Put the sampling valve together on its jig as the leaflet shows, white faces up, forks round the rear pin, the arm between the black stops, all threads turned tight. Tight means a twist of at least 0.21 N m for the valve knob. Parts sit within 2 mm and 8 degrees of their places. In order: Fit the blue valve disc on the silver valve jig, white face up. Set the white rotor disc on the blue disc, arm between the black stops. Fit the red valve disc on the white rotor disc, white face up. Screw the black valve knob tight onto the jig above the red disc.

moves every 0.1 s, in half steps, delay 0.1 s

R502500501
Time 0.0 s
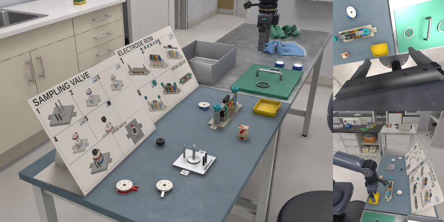C527 R593604591500600500540500592110e660509555

B500502500
B501509499
B502518497
B503527496
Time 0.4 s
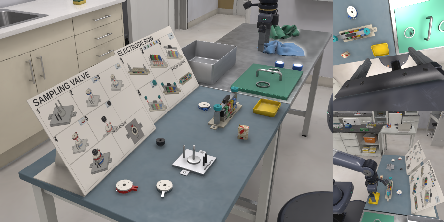C527 R592604590500600500540500591110e660509554

B503535496
B504543494
B504550493
B505556493
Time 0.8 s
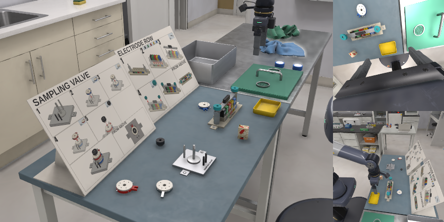C527 R586604579500600500542500591110e653509541

B506560492
B507565491
B507568491
B506569491
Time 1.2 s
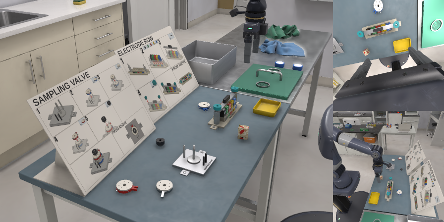C527 R572604556500600500544500590110e640509519

B506570490
B507569491
B507567491
B506563491
